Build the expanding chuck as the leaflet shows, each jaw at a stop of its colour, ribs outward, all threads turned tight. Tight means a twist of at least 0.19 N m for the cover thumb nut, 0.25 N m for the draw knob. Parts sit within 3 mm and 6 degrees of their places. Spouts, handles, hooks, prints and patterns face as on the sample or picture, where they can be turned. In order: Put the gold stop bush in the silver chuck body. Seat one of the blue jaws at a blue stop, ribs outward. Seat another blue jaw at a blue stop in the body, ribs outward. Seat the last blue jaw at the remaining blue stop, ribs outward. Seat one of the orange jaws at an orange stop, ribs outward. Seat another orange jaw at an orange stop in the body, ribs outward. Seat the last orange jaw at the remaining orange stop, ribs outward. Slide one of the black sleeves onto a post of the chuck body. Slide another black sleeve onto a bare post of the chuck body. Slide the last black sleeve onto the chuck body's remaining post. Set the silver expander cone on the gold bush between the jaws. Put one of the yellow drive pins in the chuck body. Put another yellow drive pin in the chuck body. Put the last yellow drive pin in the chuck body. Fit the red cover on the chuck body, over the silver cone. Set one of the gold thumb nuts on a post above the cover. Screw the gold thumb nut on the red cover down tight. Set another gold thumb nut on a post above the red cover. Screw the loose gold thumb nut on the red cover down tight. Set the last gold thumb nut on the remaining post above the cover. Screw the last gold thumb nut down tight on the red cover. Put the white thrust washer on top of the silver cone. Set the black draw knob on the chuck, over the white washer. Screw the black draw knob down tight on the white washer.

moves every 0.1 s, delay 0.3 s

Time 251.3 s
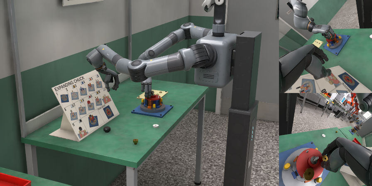C518 R513675791500600500501500400016t513527623i525560625m506560625r487542557e579590855 L461660772500600500426500433029t517476624i526431625m506431625r487460566e500614693

Rt501499500i500502500m500502500
Rt501498500i500502500m500502500
Rt501495500i501507500m500507500r500499502
Rt502496500i501507500m500508499r500499505
Rt503499500r500499505
Rt503503500i500502500m500502500r500499506
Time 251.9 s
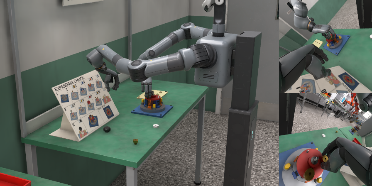C518 R513675791500600500500500400024t513524623i525564625m506564625r487542557e579590855 L461660772500600500426500433029t517476624i526431625m506431625r487460566e500614693

R500500500500499500500r500499505
R500500500500494500500e496499497
R500500500500488500500m500499500r500500502
R500500500500479500500
R500500501500472500500
